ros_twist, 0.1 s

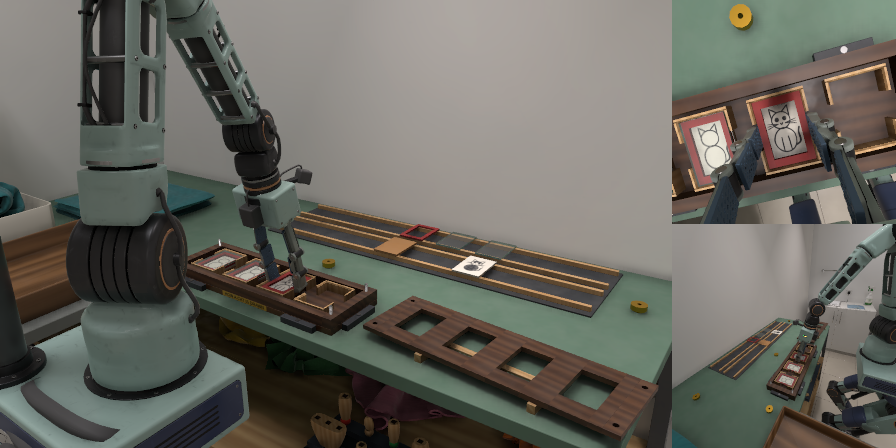R 391 100 44, 21 0 -98, 0 -100 0, 55. Base. Camera -336 -601 512, 73 58 -35, 61 -79 -3

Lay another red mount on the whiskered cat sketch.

twist: {linear: {x: -0.001, y: 0.000, z: -0.005}, angular: {x: 0.00, y: 0.00, z: 0.00}}
gripper: {position: 0.047}
cmd_vel: {linear: {x: 0.000, y: 0.000}, angular: {z: 0.00}}
